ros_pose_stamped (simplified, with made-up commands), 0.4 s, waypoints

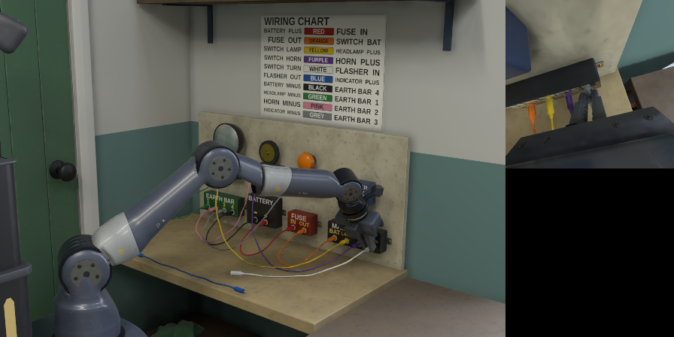R 721 -330 850, 55 -1 -84, -1 -100 0, 10. Base. Camera -749 -1180 1432, 74 63 -22, 65 -76 0
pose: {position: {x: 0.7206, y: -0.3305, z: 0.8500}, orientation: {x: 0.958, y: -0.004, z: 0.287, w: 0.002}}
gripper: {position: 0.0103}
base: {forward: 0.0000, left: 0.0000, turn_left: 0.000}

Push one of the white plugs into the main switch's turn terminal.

pose: {position: {x: 0.7194, y: -0.3302, z: 0.8499}, orientation: {x: 0.958, y: 0.001, z: 0.286, w: 0.000}}
gripper: {position: 0.0223}
base: {forward: -0.0003, left: 0.0001, turn_left: 0.000}
